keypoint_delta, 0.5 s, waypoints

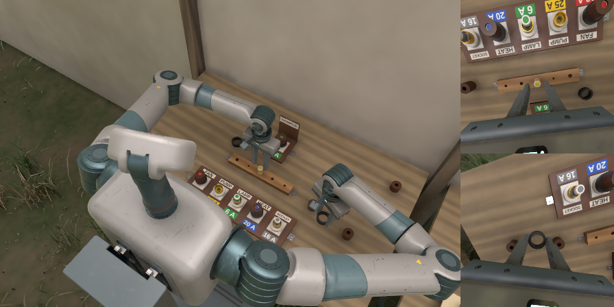R 270 1208 567, 0 100 1, -51 0 86, 45. L 62 1206 793, 0 100 -1, -81 0 58, 39. Base. Camera 1292, -4 82 57, 100 4 0

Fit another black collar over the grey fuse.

R346481501493500507503500490 L501508501498500499502500505 B500500500
